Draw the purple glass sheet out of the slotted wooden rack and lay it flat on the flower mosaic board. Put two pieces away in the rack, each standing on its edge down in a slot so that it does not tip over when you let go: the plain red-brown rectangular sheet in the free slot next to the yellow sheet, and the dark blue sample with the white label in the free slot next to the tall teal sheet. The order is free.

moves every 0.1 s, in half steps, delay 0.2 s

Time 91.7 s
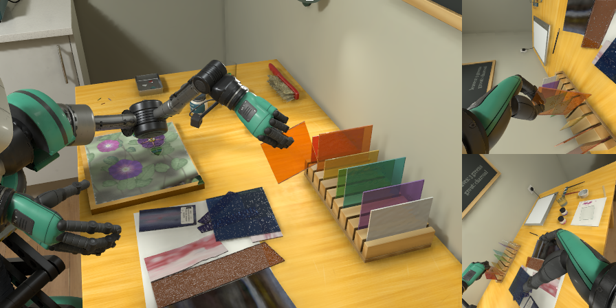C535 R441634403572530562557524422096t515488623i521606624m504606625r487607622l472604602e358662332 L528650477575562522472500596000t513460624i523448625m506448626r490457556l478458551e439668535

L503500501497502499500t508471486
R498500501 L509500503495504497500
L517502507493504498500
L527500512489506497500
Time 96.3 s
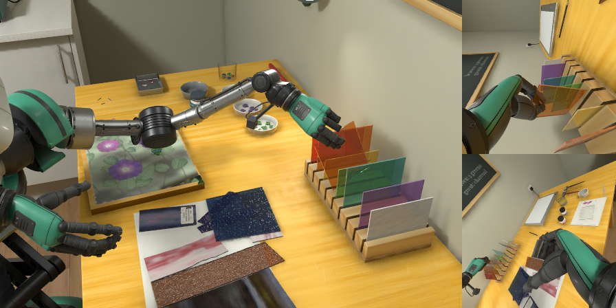C535 R441634403572530562557525422096t515488623i521606624m504606625r487607622l472604602e358662332 L560657487578561510479511597000t515460624i523447626m506449625r490457556l478458551e447667522

L500494500500502500500
L500492500503504501500
L500492500507506502500
L500494500511508501500
L502496499511510503500
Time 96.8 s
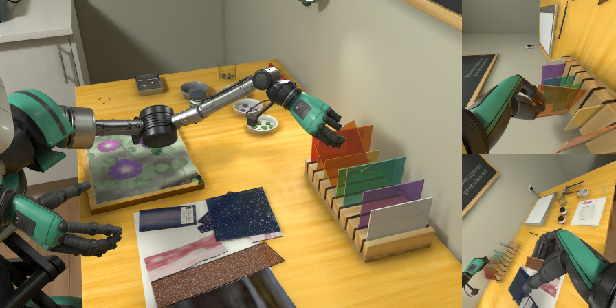C535 R441634403572530562557525422096t515488623i521606624m504606625r487607622l472604602e358662332 L560656487578562509481510598000t515460624i523447626m506449625r490457556l478458551e448666521

L502496499509508503500
L500496500507506502500
hold
hold
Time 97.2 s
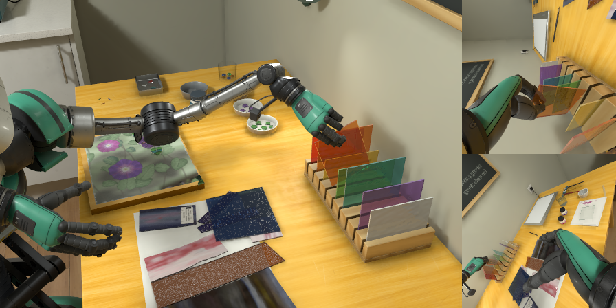C535 R441634403572530562557525422096t515488623i521606624m504606625r487607622l472604602e358662332 L560656487578562509487502599000t515460624i523447626m506449625r490457556l478458551e449662519

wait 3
Lt506471486i497515493
hold
hold
L498500501
L498504501
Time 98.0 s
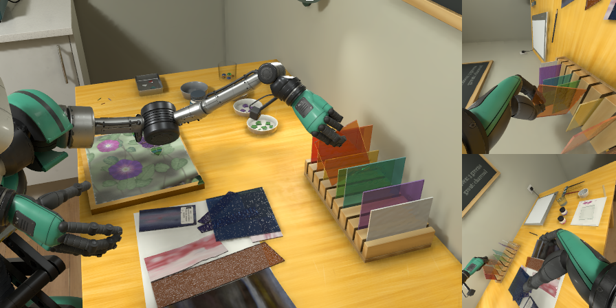C535 R441634403572530562557525422096t515488623i521606624m504606625r487607622l472604602e358662332 L560656487578562509487501599000t514460624i522447626m506449625r490457556l478458551e450661519

L498506501
L498508501
L500510500
L500510500
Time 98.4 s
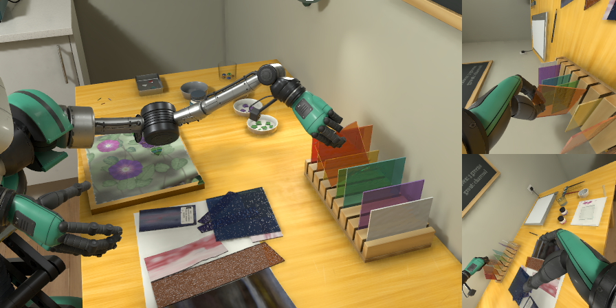C535 R441634403572530562557525422096t515488623i521606624m504606625r487607622l472604602e358662332 L560657487578562509487502599000t514460624i522447626m506449625r490457556l478458551e449663519

L498510501
L498508501
L498508501
L500508500
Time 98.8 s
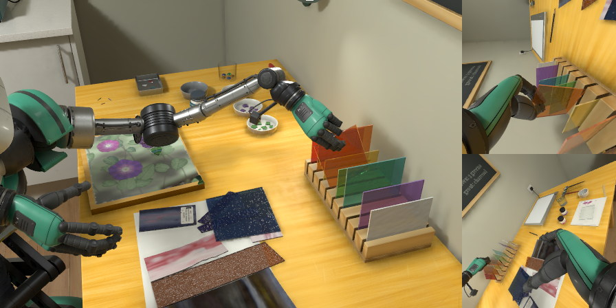C535 R441635403572530562557525422096t515488623i521606624m504606625r487607622l472604602e358662332 L560659487578563509487501599000t514460624i522447626m506449625r490457556l478458551e449664520

L500508500
L498510501
L498510501
L498508501
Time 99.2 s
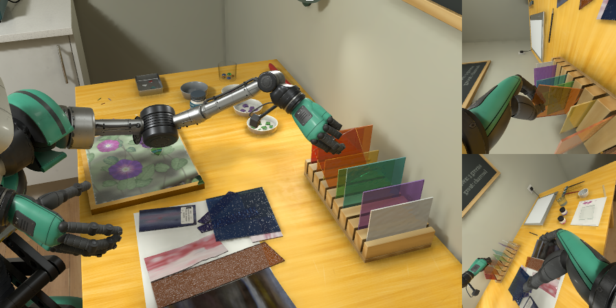C535 R441634403572530562557525422096t515488623i521606624m504606625r487607622l472604602e358662332 L560662487578562509487502599000t514460624i522447626m506449625r490457556l478458551e448665520

L500508500
L500508500
L497510499
L498510501
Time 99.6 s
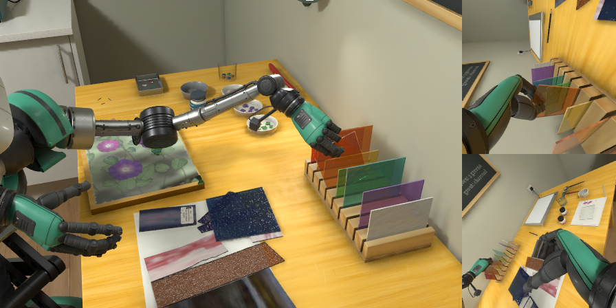C535 R441634403572530562557525422096t515488623i521606624m504606625r487607622l472604602e358662332 L560664487578562509487501599000t514460624i522447626m506449625r490457556l478458551e448666520

L498508501
L500508500
L500508500
L497510499
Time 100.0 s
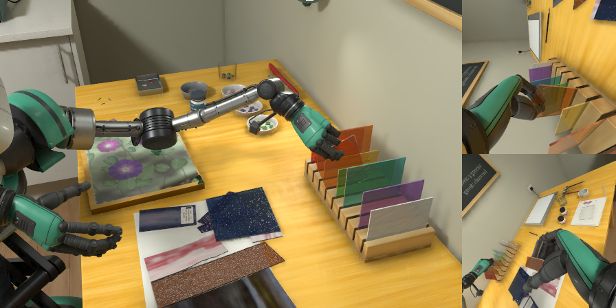C535 R441634403572530562557525422096t515488623i521606624m504606625r487607622l472604602e358662332 L560666487578562509487501599000t514460624i522447626m506449625r490457556l478458551e447667521

L500498500
L500498500
hold
hold
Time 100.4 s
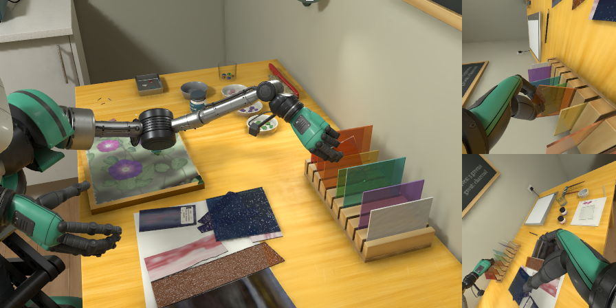C535 R441634403572530562557525422096t515488623i521606624m504606625r487607622l472604602e358662332 L560667488578562509487502599000t514460624i522447626m506449625r490457556l478458551e447668521

hold
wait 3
L503500501
L507500502500498500500
L513502502500494500500
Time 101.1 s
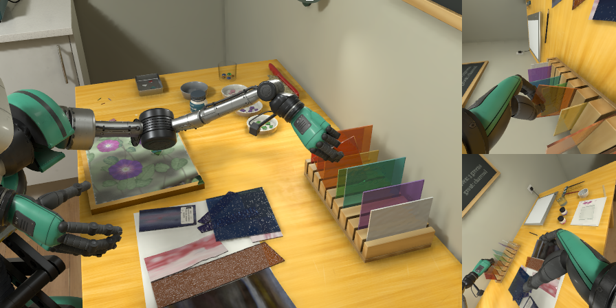C535 R441634403572530562557525422096t515488623i521606624m504606625r487607622l472604602e358662332 L560667487578562509487501599000t514460624i522447626m506449625r490457556l478458551e447668521

L520502504500492500500
L523502505500492500500
L522502503502492499500
L522502503502490499500
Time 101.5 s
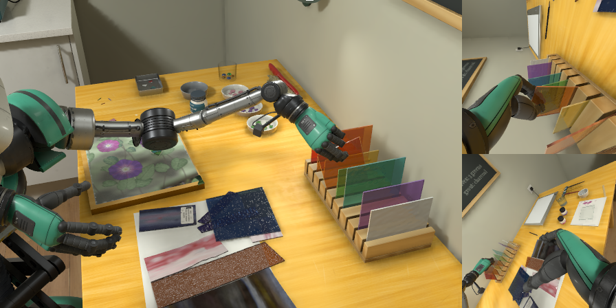C535 R441634403572530562557525422096t515488623i521606624m504606625r487607622l472604602e358662332 L564667488577563513483502598000t514460624i522448625m506449626r490457556l478458551e449666518

L523502505500490500500
L523502505500492500500
L523504505502492499500
L520504502502492499500
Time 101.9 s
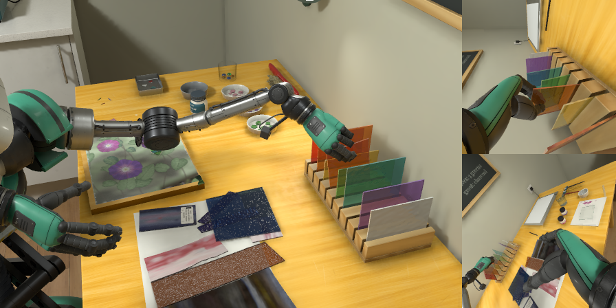C535 R441634403572530562557525422096t515488623i521606624m504606625r487607622l472604602e358662332 L569668489575563518476501597000t515460624i522448625m506449626r490457556l478458551e451662513

L515502501502494499500
L509500501499496498500
Lt505471487i499513494m499517489
L501498502
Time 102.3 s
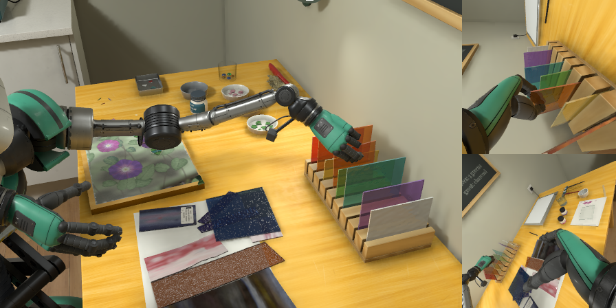C535 R441634403572530562557525422096t515488623i521606624m504606625r487607622l472604602e358662332 L572669490574564521472500596000t515460624i521448625m506449626r490457556l478458551e452659510

hold
Lt504471486i497509496
Lt503472487i497508497m499515491
Lt501486495i499504499m500508496
Lt500501500i501500500m499500500
L499500503m499499500
Lt500502500i500499499m499499499
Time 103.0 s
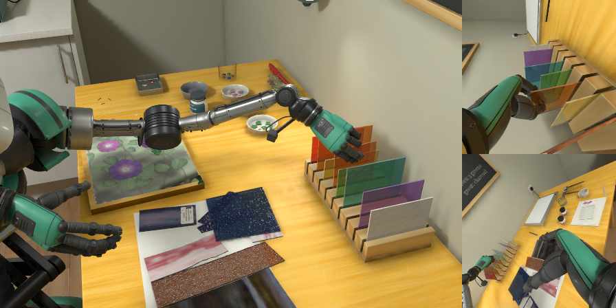C535 R441634403572530562557525422096t515488623i521606624m504606625r487607622l472604602e358662332 L572669490575563521472500596000t516461625i524448626m506448626r490457556l478458551e452660510

Li500498499m500498499
Lt500502500i500497500m500497500
Lt500506499i500493500m500492500r500501502l500501501
Lt500504499m501493500r500502506l500502505
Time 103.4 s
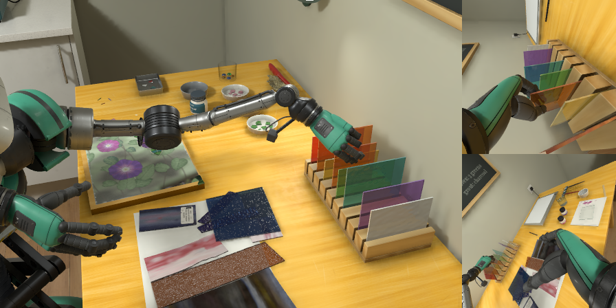C535 R441635403572530562557525422096t515488623i521606624m504606625r487607622l472604602e358662332 L572669490575563521472501596002t516464625i525447625m505447625r490457556l478458551e452660511

L500500500i499495500r500502504l500502504
Lt499500500r500503504l501501506
Lr500502504
L498498501l501500504
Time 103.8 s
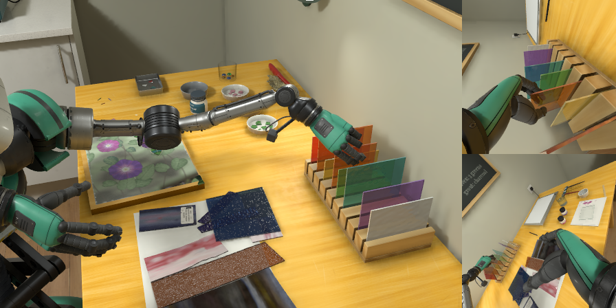C535 R441634403572530562557525422096t515488623i521606624m504606625r487607622l472604602e358662332 L572669490575563522472501596013t516468624i524440625m506439625r490459560l478460554e452660511

L499498503l500500502
Lr500499502
hold
hold
